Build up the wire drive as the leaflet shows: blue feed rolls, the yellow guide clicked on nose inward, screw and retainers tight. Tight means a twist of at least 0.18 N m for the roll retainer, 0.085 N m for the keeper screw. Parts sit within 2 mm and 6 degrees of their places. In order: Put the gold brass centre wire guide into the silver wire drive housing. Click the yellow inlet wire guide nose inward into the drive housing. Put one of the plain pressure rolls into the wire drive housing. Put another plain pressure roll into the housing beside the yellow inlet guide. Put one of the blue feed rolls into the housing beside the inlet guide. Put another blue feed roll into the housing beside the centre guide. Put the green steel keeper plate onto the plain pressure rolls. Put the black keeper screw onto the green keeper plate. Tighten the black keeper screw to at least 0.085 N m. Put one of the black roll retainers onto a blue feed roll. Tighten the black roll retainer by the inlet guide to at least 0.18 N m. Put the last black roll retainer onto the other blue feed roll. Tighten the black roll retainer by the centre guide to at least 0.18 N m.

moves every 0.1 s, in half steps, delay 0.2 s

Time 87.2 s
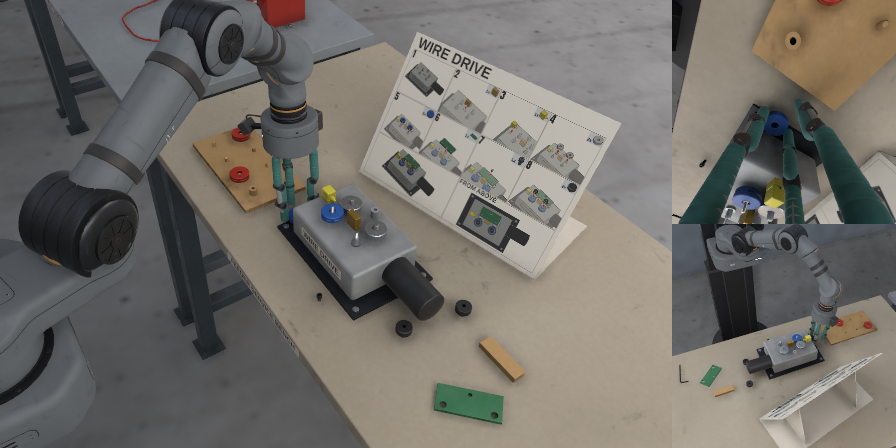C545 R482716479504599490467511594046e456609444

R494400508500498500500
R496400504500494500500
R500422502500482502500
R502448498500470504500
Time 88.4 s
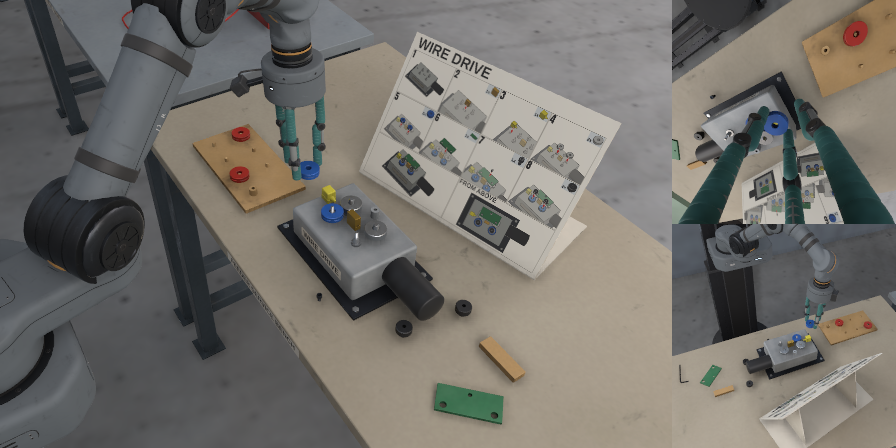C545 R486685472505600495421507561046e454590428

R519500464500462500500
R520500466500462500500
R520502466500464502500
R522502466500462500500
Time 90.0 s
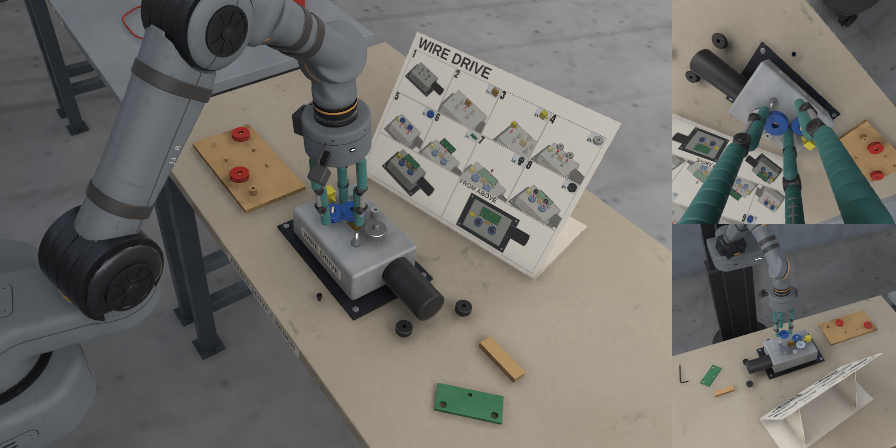C545 R504686442508600505413509452046e464582402

R506518490500482498500
R502508498
R500502500
R500500500500500500500
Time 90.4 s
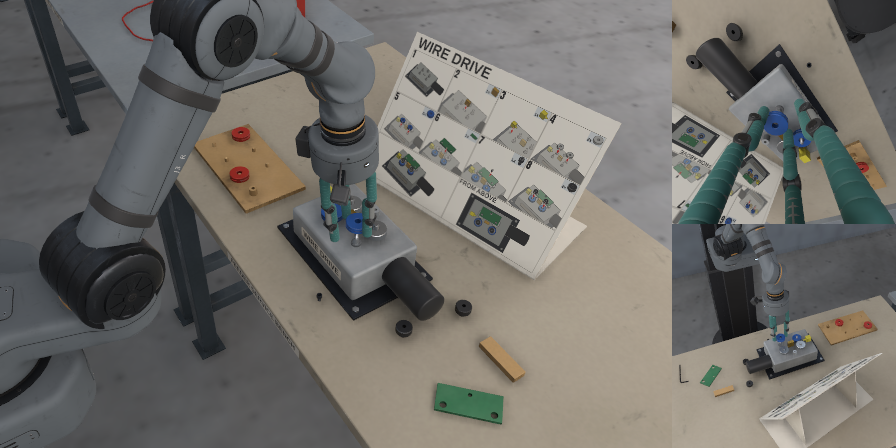C545 R506690439508599507422511439045e466582400

hold
hold
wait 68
R498510498
R498520498
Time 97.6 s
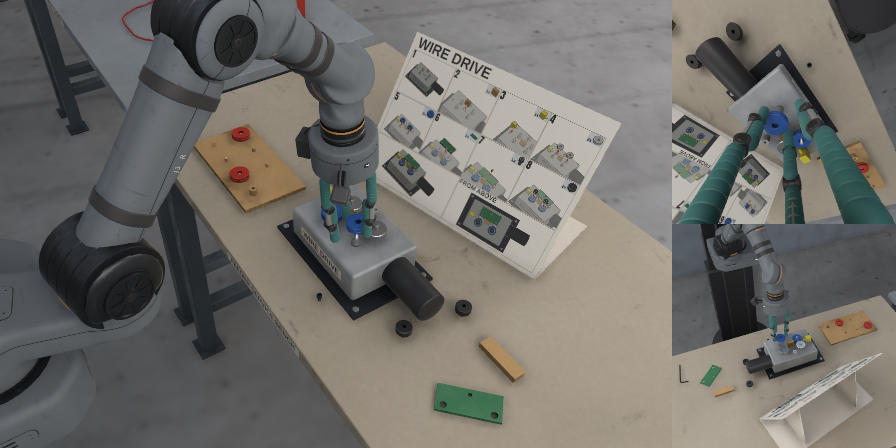C545 R506690439508599507422510439046e466583400

R498518498
R500510500
R500510500
R500514500
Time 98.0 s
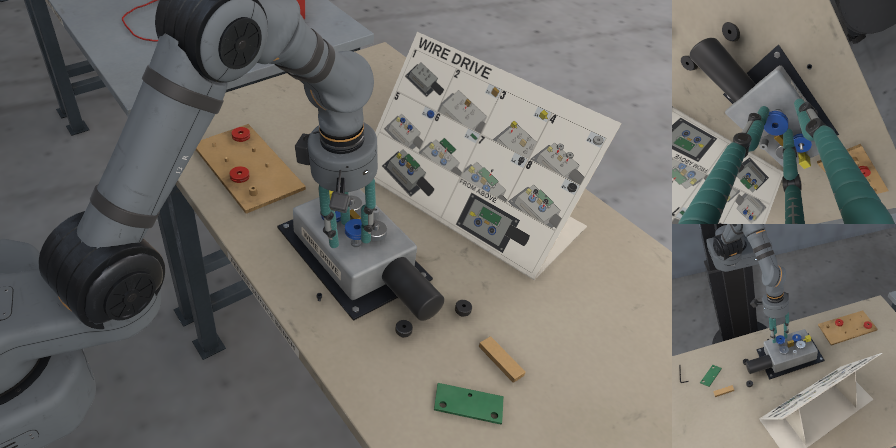C545 R506694439508599507421510439046e467584401

R500518500
R500516500
R498514500
R498514500
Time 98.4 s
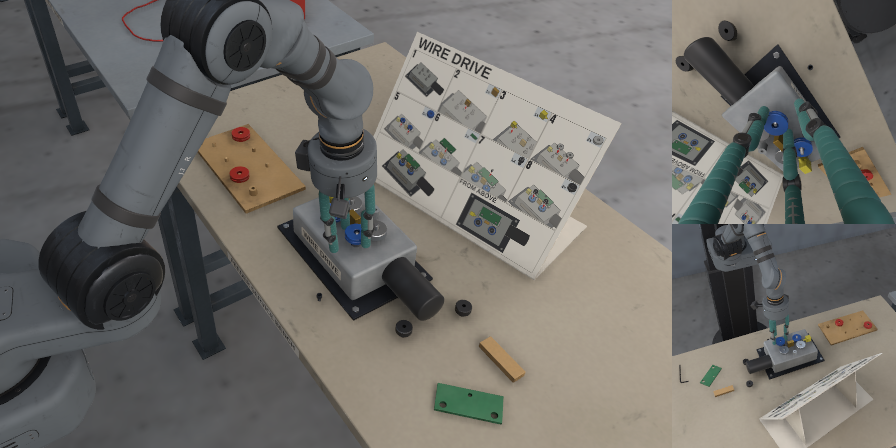C545 R506697439508599507422510439046e468585402

R500510500
hold
hold
hold
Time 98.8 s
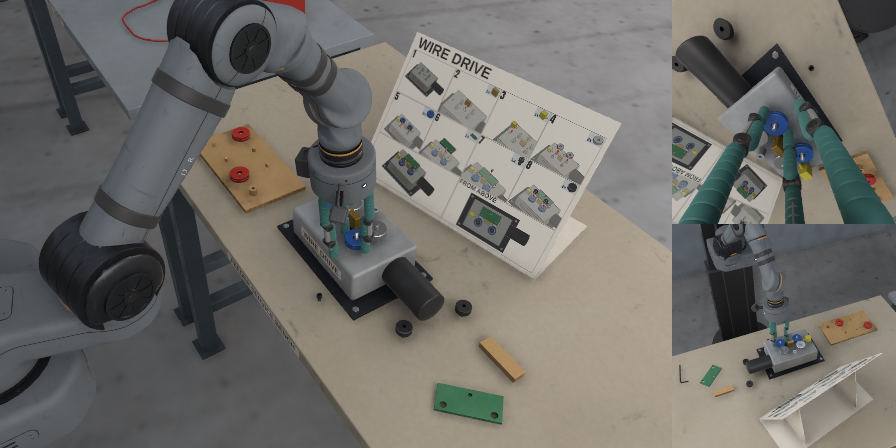C545 R506699439508599507422511439046e469586403

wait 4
R500500500500500498514
R500500500500500498511
hold
hold
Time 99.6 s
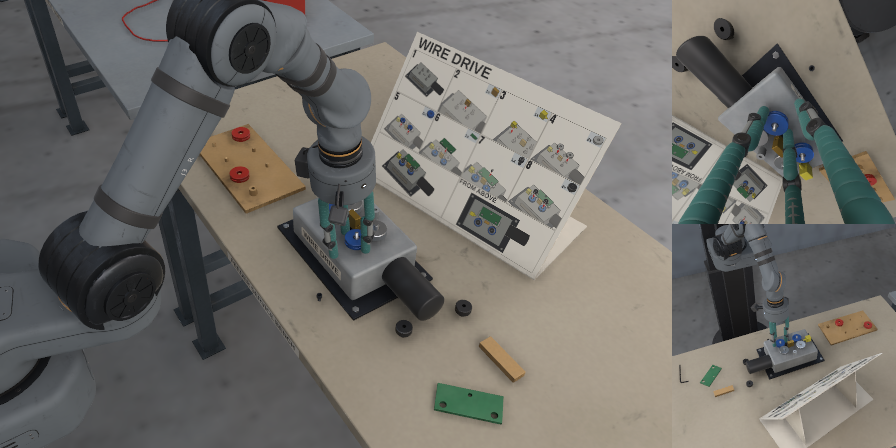C545 R506699439509599507422511439052e469586403

hold
hold
R502466494500502502533
R510438484
R529448454500506502500
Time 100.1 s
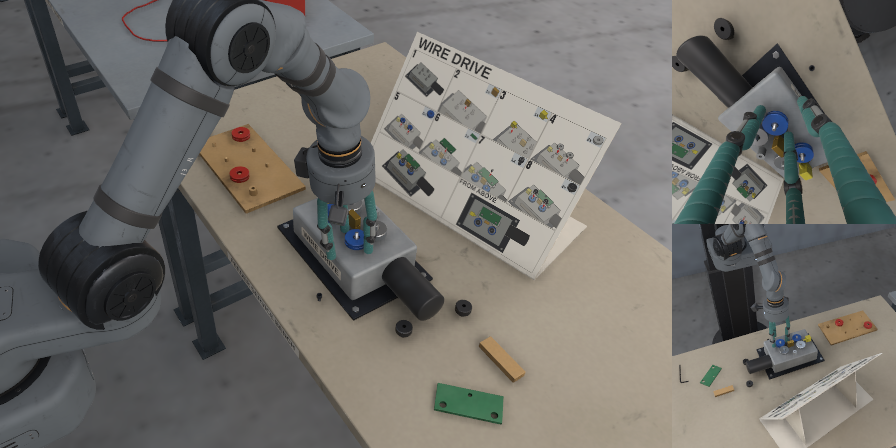C545 R505699439509599507422511439057e468585402

R547478425498512504500
R559502413498514504500
R559512413498514504500
R555516413498514504500
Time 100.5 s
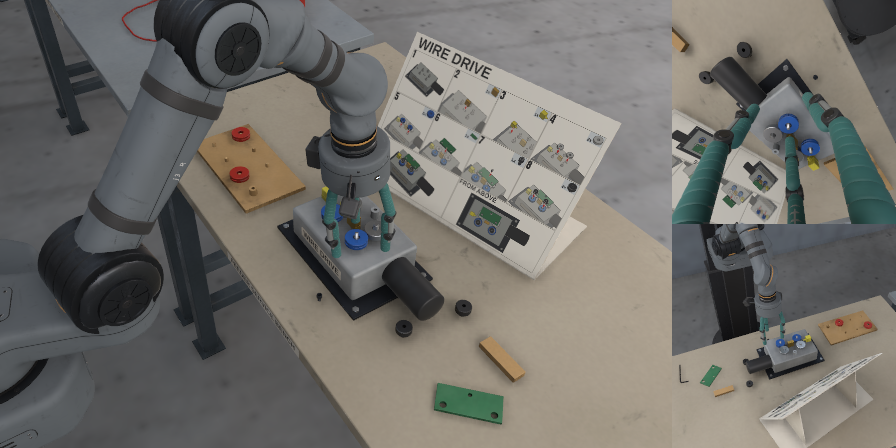C545 R513690428507600506418509444084e471583392

R555516413498514504500
R555518413498514504500
R557518411498514502500
R557516413498514502500
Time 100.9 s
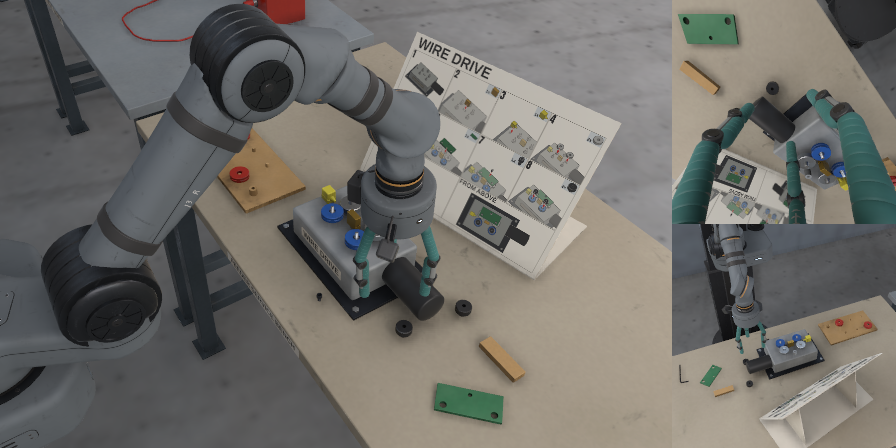C545 R524693411504600504413506451090e478586385

R557516413498514502500
R555516415496512502500
R555516415496512502500
R549518427498512502500
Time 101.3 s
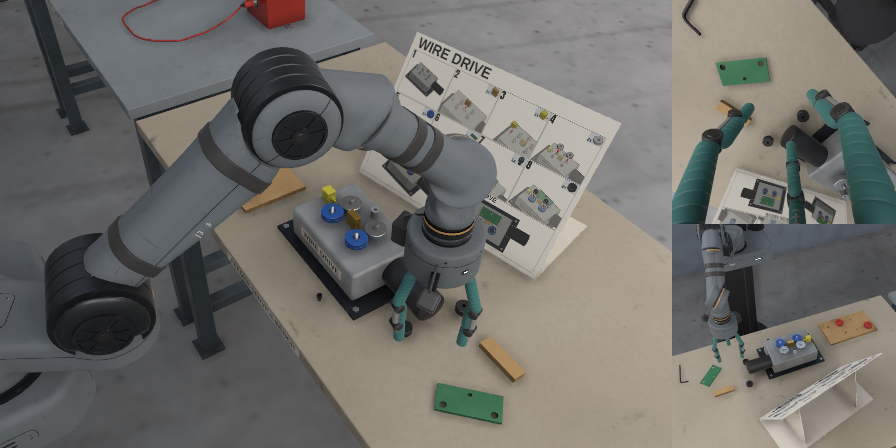C545 R538697390502600502408502462090e490594373

R541522437498510500500
R527528460498508500500
R514530478
R506520490498502498500
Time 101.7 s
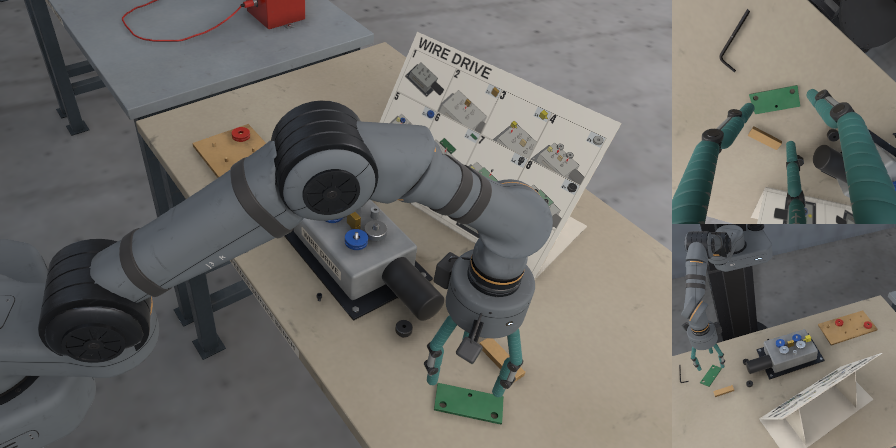C545 R548702375500600501405500469090e497602366

R502508498
R500502500
R500502502500500500500
hold
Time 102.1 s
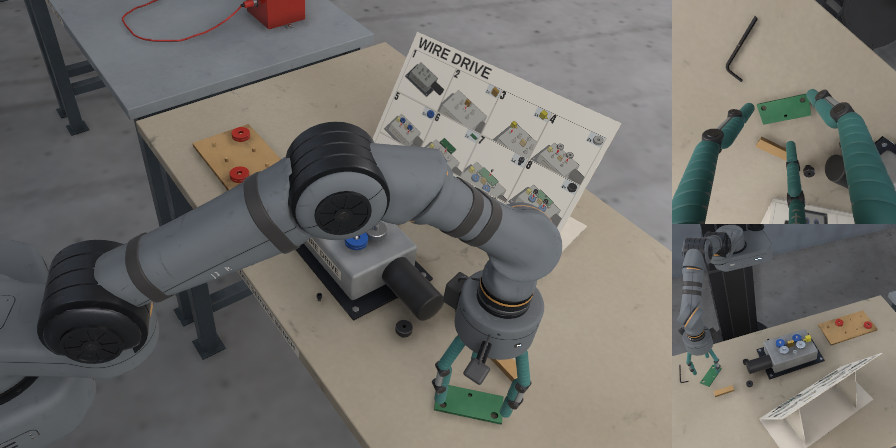C545 R550705373500600500404500471090e498604366

hold
R500522498
R502544498
R502550498
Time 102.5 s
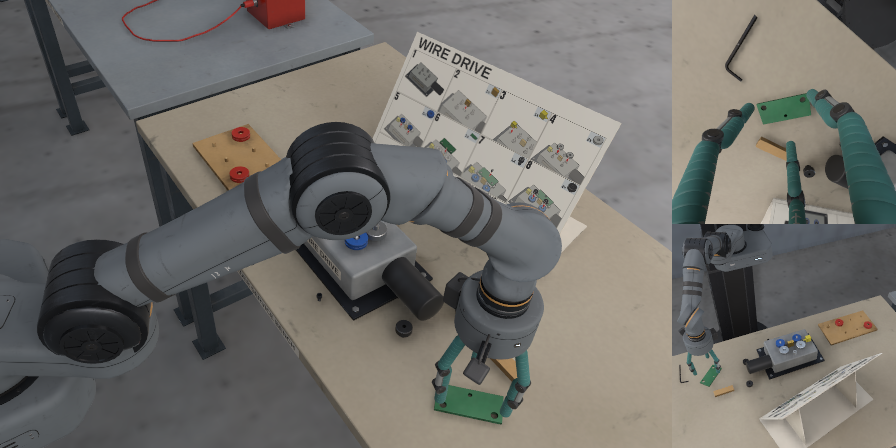C545 R550706373500600500404500471090e498604366

R502544500
R500532500
R500520500
R500510500
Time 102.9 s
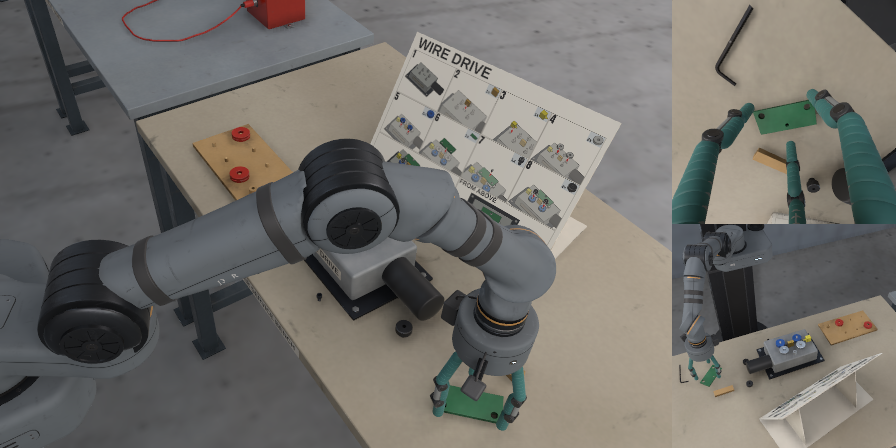C545 R550716373499600500404499471090e501611366

hold
hold
R500500500500502500465
R500500500
